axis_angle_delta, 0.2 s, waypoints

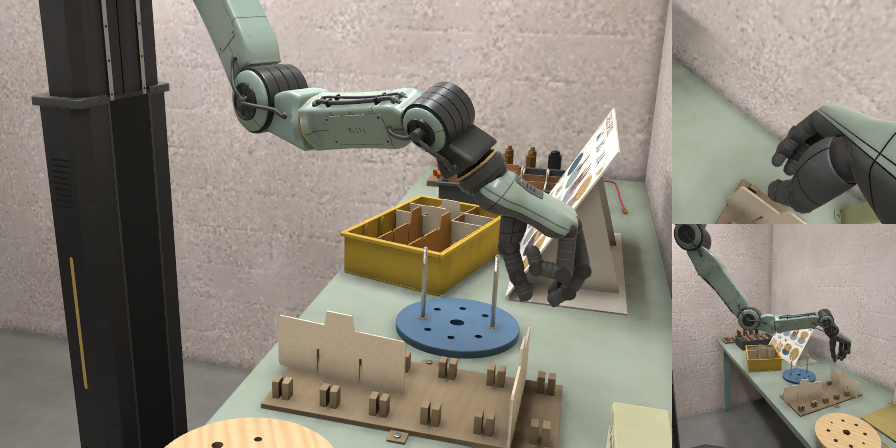R 752 -176 154, 7 2 -100, 98 17 7, 18, tips 20 38 149, 31 75 150, 8 75 150, -13 48 80. Base. Camera 912 -1110 541, -42 85 -31, 90 44 0

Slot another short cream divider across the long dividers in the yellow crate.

position: -0.1 -4.8 0.0; rotation: 0.00 0.00 -1.00 3.0; gripper: 1.8; thumb: 0.0 0.0 0.0; index: 0.0 0.1 0.0; middle: 0.0 0.1 0.0; ring: 0.0 0.0 0.0
base: 0.0 0.0 0.0
